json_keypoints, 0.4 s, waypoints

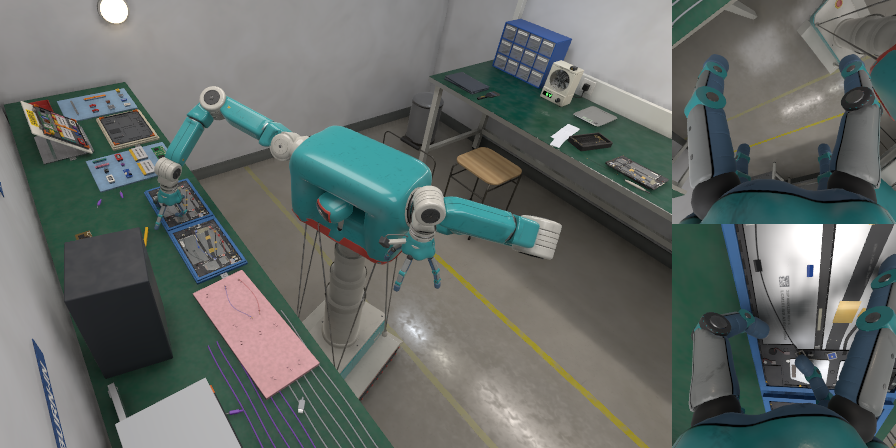R 331 -612 20, 6 -14 -99, -38 91 -15, 40, tips 0 -28 112, 96 0 109, 0 26 110, -96 0 108. L 271 341 338, 0 0 -100, 0 -100 0, 126, tips 0 73 123, 73 0 123, 0 -73 123, -73 0 123. Base. Camera 1041 605 1181, -62 -41 -67, -60 80 7
{"right": {"points": [323.9, -595.8, 138.3, 342.6, -639.8, 24.2, 319.8, -584.6, 15.1], "thumb": [0.0, -27.9, 111.7], "index": [96.1, 0.0, 108.7], "middle": [0.0, 25.9, 110.0], "ring": [-96.3, 0.0, 108.3]}, "left": {"points": [270.7, 341.3, 458.2, 270.5, 268.2, 338.2, 270.5, 414.3, 338.1], "thumb": [0.0, 72.7, 123.1], "index": [72.8, 0.0, 123.1], "middle": [0.0, -72.8, 123.1], "ring": [-72.8, 0.0, 123.1]}, "base": [0.0, 0.0, 0.000]}

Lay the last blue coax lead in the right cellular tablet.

{"right": {"points": [340.4, -540.2, 172.5, 357.6, -572.8, 55.9, 333.8, -531.5, 50.6], "thumb": [0.0, -20.8, 111.2], "index": [95.4, 0.0, 109.1], "middle": [0.0, 20.0, 111.2], "ring": [-96.8, 0.0, 107.7]}, "left": {"points": [271.5, 340.9, 458.6, 271.2, 267.8, 338.6, 271.3, 413.9, 338.5]}}
